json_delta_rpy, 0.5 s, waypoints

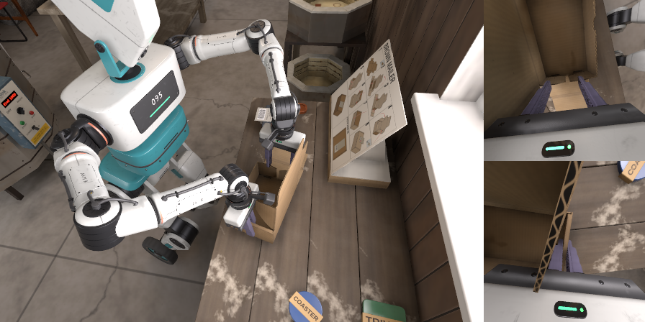R 513 -141 794, 14 0 -99, 3 -100 0, 8. L 512 87 843, 0 0 -100, -100 -1 0, 69. Base. Camera 716 -471 1634, -33 52 -79, 89 45 -7

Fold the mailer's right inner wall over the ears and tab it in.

{"right": {"position": {"x": -0.9, "y": 1.8, "z": -28.0}, "rotation": {"roll": 0.2, "pitch": 0.3, "yaw": -0.3}, "grip": 0.05}, "left": {"position": {"x": -1.1, "y": 0.6, "z": -9.4}, "rotation": {"roll": 0.1, "pitch": 0.7, "yaw": -0.3}}, "base": {"forward": -0.1, "left": 0.1, "turn_left": 0.0}}
